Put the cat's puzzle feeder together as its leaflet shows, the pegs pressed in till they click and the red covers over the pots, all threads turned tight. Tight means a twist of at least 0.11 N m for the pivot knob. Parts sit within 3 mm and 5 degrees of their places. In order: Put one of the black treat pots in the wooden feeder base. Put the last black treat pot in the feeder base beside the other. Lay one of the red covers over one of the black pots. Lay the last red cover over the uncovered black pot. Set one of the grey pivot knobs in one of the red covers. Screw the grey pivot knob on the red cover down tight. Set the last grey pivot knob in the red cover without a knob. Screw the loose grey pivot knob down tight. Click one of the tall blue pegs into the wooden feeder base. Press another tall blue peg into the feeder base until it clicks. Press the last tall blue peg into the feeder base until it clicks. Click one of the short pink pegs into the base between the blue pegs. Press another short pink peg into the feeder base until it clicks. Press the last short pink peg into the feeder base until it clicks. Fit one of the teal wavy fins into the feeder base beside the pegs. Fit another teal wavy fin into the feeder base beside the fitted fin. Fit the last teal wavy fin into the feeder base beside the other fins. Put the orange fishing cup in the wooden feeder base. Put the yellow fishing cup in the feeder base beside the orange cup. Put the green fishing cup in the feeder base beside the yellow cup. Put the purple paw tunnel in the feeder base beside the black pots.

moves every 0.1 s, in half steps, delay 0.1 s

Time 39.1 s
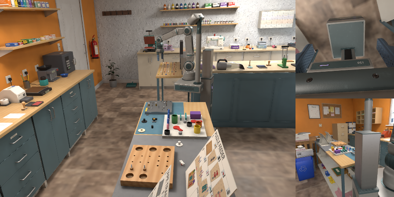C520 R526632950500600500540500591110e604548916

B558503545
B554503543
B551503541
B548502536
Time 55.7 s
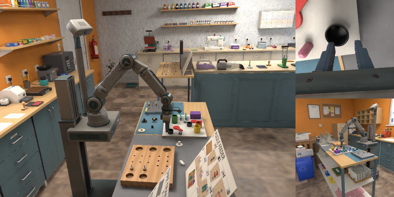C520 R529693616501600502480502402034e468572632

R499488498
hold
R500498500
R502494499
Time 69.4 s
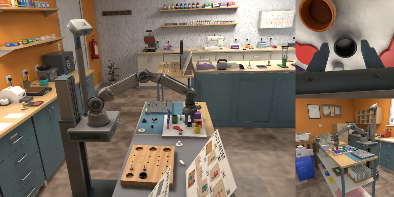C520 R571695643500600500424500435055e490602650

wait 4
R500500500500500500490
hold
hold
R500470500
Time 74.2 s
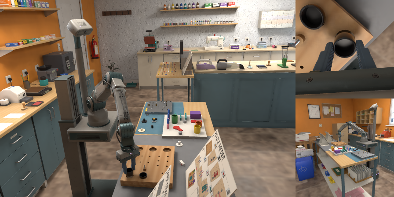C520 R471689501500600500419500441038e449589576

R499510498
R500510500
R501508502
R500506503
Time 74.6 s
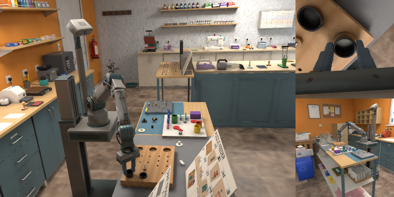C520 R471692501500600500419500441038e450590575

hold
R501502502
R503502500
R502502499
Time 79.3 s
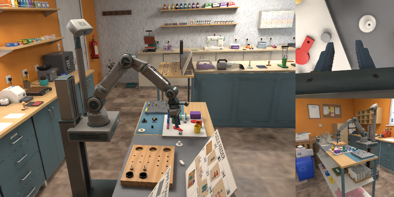C520 R547678604517598494464500407036e468572633

R566500590498486494500
R565498592499486496500
R563500590499486496500
R565500589499486496500
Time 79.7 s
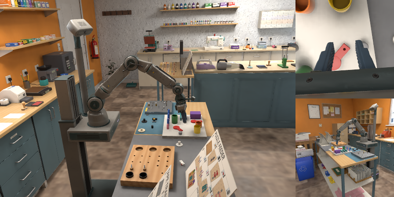C520 R562678624521598495475500403036e474578641

R565500592499486496500
R565500592499486493500
R565502589499486493500
R560504583499486496500
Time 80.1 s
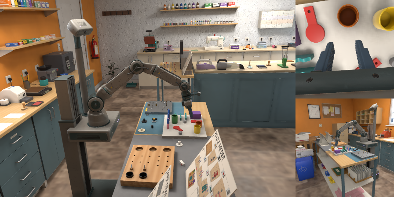C520 R576678644525597496485500401036e481586649

R546512565500490497500
R532516544500494497500
R516510520500496497500
R505504506
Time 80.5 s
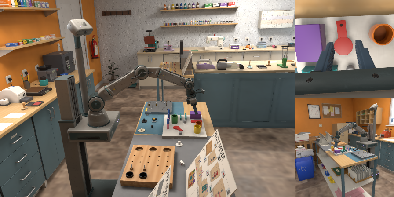C520 R587681659527596498493500400036e487598654

hold
hold
R506524498
R512548499
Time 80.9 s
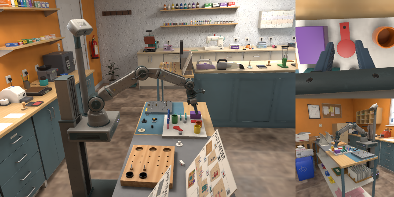C520 R588681659528596498494500400036e488599654

R514558499
R514552499
R514548499
R514544499
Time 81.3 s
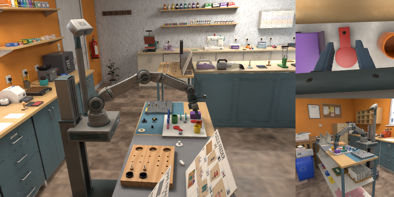C520 R590692659527596498494500400036e491606654

R507528499
R502508499
hold
R499498498500500500478
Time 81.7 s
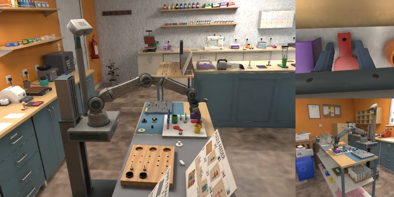C520 R592698659528596498494500400036e493611654

R500500500
hold
hold
hold
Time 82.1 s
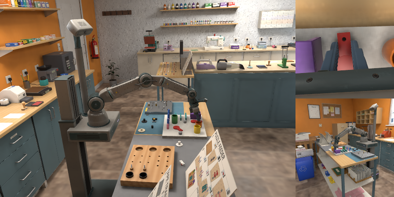C520 R592698659528596498494500400021e493611654

hold
R499472498500500500490
R496444495
R487424480500494500500
R473426460500488500500
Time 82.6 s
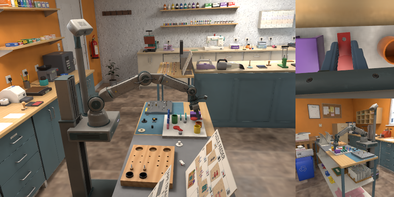C520 R592690658528596498494500400021e492607654

R459444438500482500500
R449470423501478502500e464432452
R445490414501476502500
R442498413501476502500
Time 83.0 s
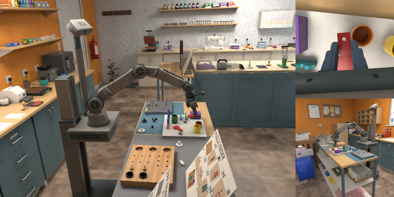C520 R582680644528596502509500400021e485592646

R442498413500476500500
R442500413500474500500
R442500413500474500500
R443500412500476503500
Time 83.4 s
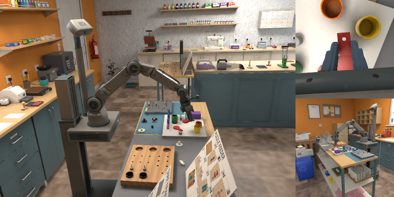C520 R568680622527596508530500404021e475580627

R443500412500476503500
R442500413500474500500
R442498413500474500500
R442500413500476500500
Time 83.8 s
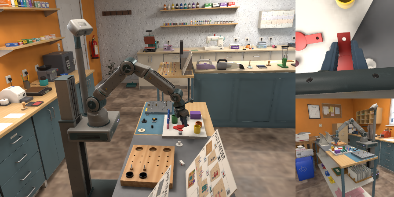C520 R555680603525596513547500412021e467576613

R443502412501476502500
R442500411501476502500
R443500412500476500500
R442500413500474500500
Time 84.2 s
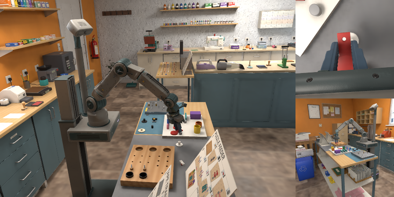C520 R542680584522596517562500422021e459576601

R442500413498474501500
R443500412500476500500
R443500412501476502500
R441500412501476502500
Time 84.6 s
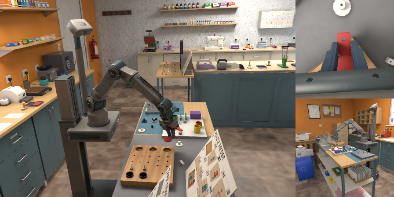C520 R530680568519596521575500433021e454577592

R441500412500476500500
R442500411500476500500
R443500412498476501500
R443500412498476501500
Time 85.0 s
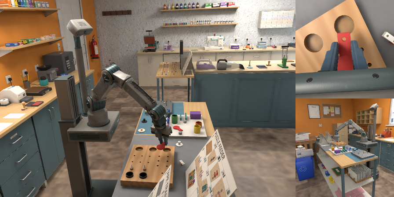C520 R516680546514596524587500450021e446582580

R442500413500476500500
R441500412500476500500
R442502411500476500500
R443502412500476500500
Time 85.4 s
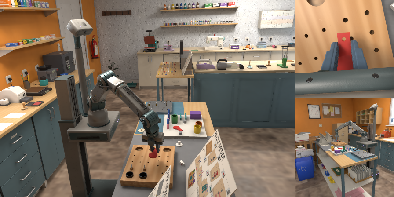C520 R503680527509596526595500468021e440589570

R443504412500476500500
R446508418498476501500
R460518440498482501500
R476524463500490500500
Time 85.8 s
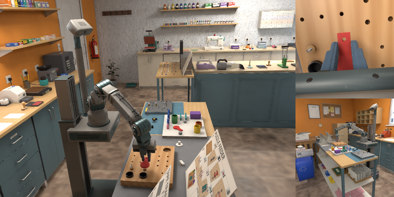C520 R491682510505596527599500484021e438600562

R489518483
hold
hold
hold
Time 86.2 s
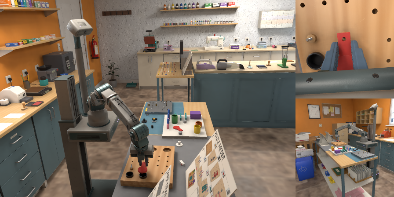C520 R490685508504596527599500486021e437602561

R500500500
hold
R500502500
R498506501
R500510503
R501510502
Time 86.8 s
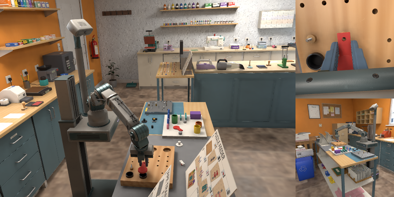C520 R490686508504596527599500485021e437602560

R500510500
R500510500
R500512500
R500512500
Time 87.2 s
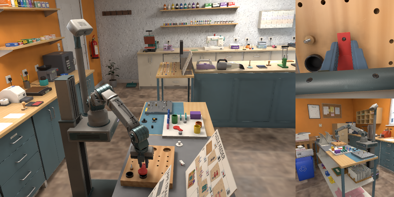C520 R490688509505596527599500485021e438603560

R500510500
R500510500
R500512500
R500512500
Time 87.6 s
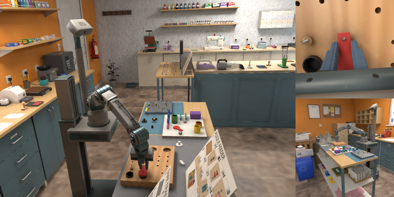C520 R490691509504596527599500485021e438605560

R500508500
hold
hold
R500500500
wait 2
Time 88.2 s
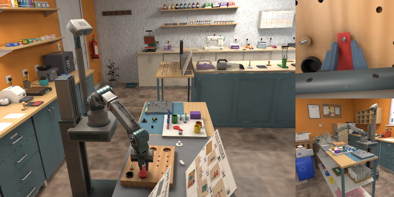C520 R490692509505596527599500485021e438605559

hold
R500500500500500500511
hold
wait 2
R500490500
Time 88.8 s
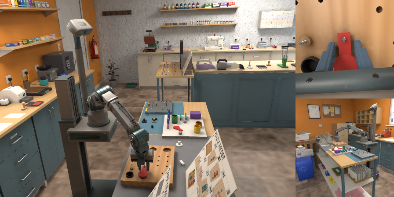C520 R490692508505596527599500485032e438605559

R500466500
R504446512498498501500
R516440536498494501500
R530448563496490501500
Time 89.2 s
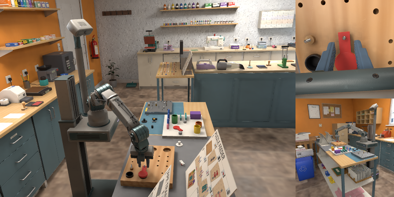C520 R490684510504596527599500486032e438598563

R539468581494486499500
R543486591494484499500
R546496591494486502500
R546500591493486501500
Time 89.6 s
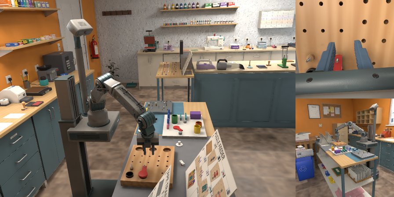C520 R498678525502597524600499495032e439588570

R545500592494484499500
R542498592494484499500
R545500592494486499500
R545500592494486499500
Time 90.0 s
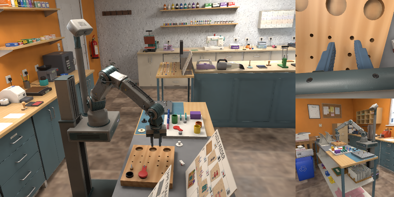C520 R508678545499598519600500507032e444581580

R546500591494486499500
R546500591494486499505
R545500592494484499500
R545500592493484498500
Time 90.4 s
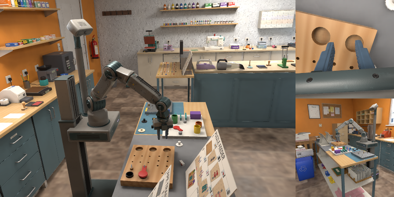C520 R519678565497599514599500517037e450577589

R546498591495486497500
R545498592496486498500
R543500591494486499500
R546500591493486498500
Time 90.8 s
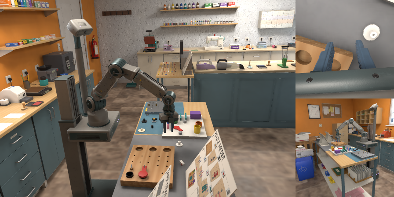C520 R529678585497599510596500528037e456575598

R547500592495484497500
R546500591495484497500
R546500591495486497500
R546502591495486497500
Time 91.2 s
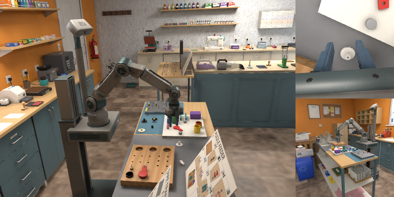C520 R540678608498600504592500540037e465576609

R545506589495486497500
R538512577496488498500
R529520556498492497500
R516524533499494498500
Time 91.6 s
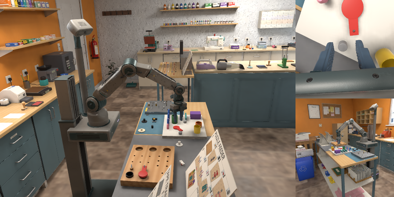C520 R550680626500600500587500549037e473581617

R506514513
hold
hold
hold
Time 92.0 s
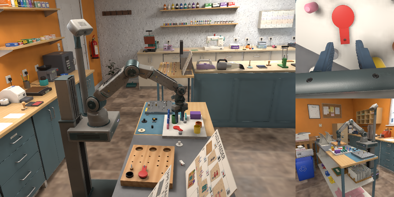C520 R551682628500600500586500550037e474582618

hold
R500522500
R500544497500502500500
R500554497
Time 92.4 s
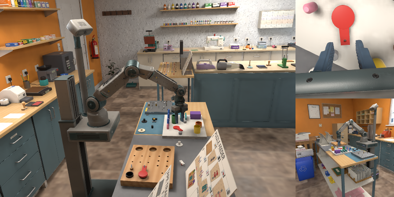C520 R551687628500600500587500550037e475584617

R500552500
R500548500
R500542500
R500524500
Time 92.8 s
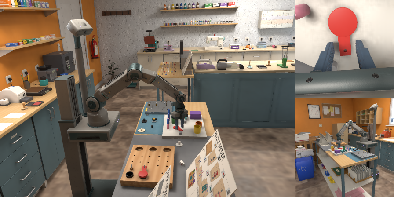C520 R551698628500600500587500550037e479589617

hold
R500500500
R501500502500500500477
hold
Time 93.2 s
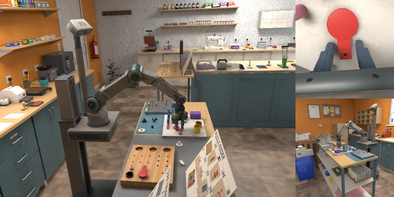C520 R551699628500600500587500550032e480589617

hold
hold
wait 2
R499470498500500500490
R498438497500502500500
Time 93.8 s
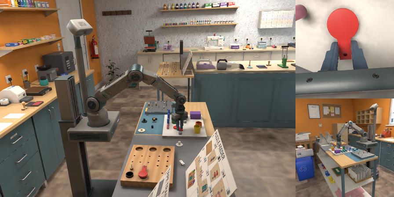C520 R551697628500600500587500550021e479588617

R490420487500510500500
R483422475500522500500
R477448465500532500500
R473476460500536500500
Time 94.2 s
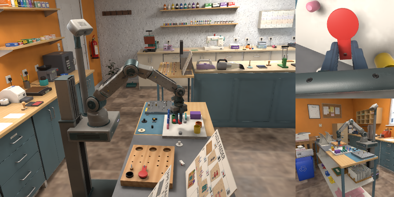C520 R549682625501600500592499539021e473581617

R475494459500538500500
R473498460500538500500
R472500458500538500500
R472500458500538500500
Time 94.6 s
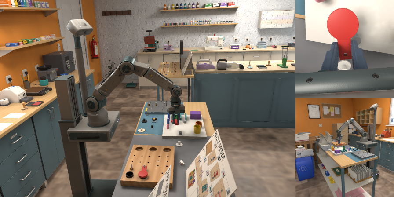C520 R542681615501600500600499508021e466575615

R472500458501538502500
R472500458500538500500
R474500457500538500500
R472500458500538500500
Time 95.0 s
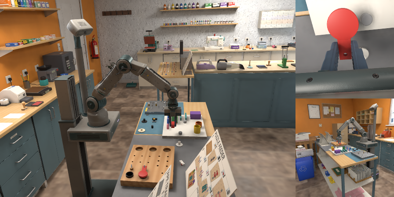C520 R536681605501600500598500479021e463572614

R472500458500538500500
R473500460500538500500
R473500460500538500500
R472500458500538500500
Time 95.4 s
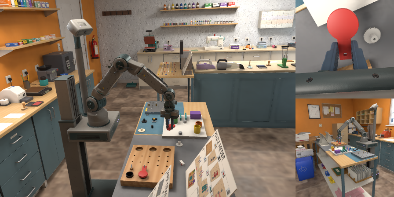C520 R530681596501600500587500452021e459570613

R472498458500538500500
R472500458500538500500
R475500459498538501500
R475500459500538500500
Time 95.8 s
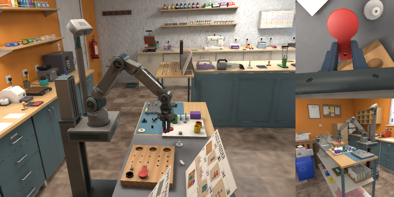C520 R524681587500600500570500428021e457569611

R472500458500538500500
R472500458500538500500
R473500460500538500500
R473500460500538500500
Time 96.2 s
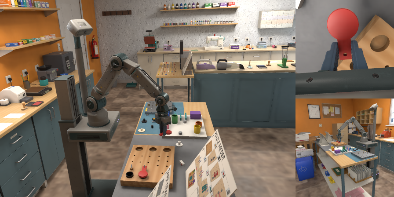C520 R518681578500600500546500411021e455568610

R472498458500538500500
R472498458500538500500
R473500460500538500500
R472502458500538500500
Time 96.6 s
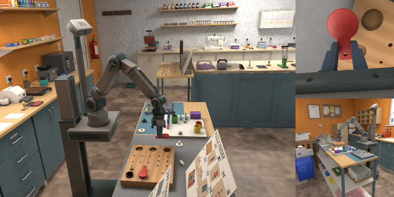C520 R512681569500600500519500402021e453568608

R472500458500538500500
R474500457500538500500
R475500459500538500500
R473500460500538500500
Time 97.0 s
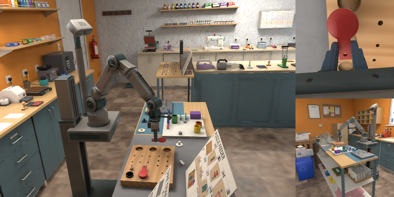C520 R506681560500600500490500401021e452568606

R472498458500538500500
R472500458500538500500
R473500460500538500500
R473500460500538500500
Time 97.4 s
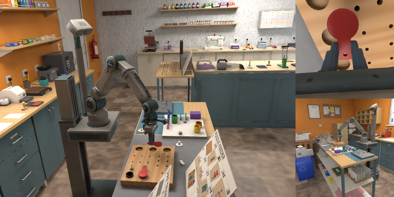C520 R500681552500600500465500406021e452569604

R473500460500538500500
R474500457500538500500
R474500457500538500500
R473500460500538500500
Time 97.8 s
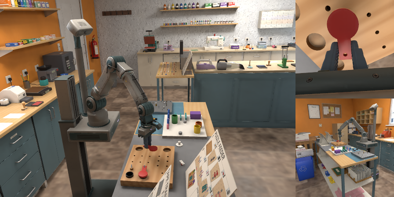C520 R494681542501600500436501423021e451570600

R473500460498538501500
R472500458498538501500
R472500458500538500500
R472500458500538500500
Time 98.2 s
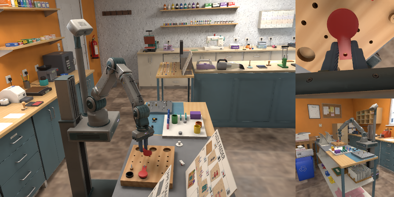C520 R487681533500600500417500444021e452572597

R473500460500538500500
R473500460500538500500
R474500457500538500500
R472500458500538500500
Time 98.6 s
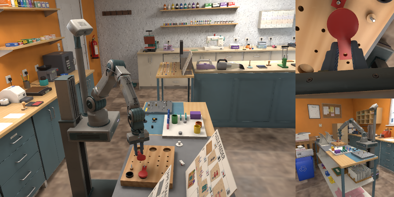C520 R482681525500600500406500467021e452574594

R473500460499538498500
R472498458497538500500
R473502460500538500500
R476510460500536500500
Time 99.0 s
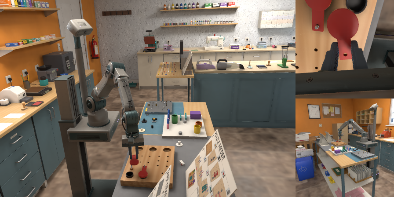C520 R476681516500600500400500496021e452577590

R482522471500526500500
R488530481500516500500
R495522491500508500500
hold
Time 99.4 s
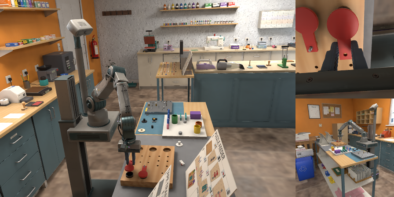C520 R472686511500600500401500514021e453583584

hold
hold
R500500500
R499502498
R499504498
